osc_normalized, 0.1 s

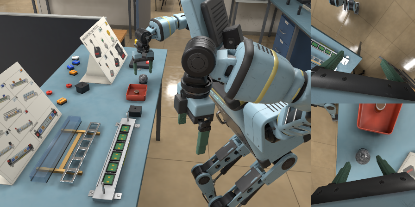R 351 -505 930, 1 0 -100, 100 5 1, 76. L 440 345 1174, 0 0 -100, 0 100 0, 110. Base. Camera 679 819 1604, -25 -80 -55, -96 28 1

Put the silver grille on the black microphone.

[0.002, 0.002, -0.026, 0.000, 0.000, 0.000, -0.38, 0.000, 0.000, 0.000, 0.000, 0.000, 0.000, -1.00, 0.000, 0.000, 0.000]
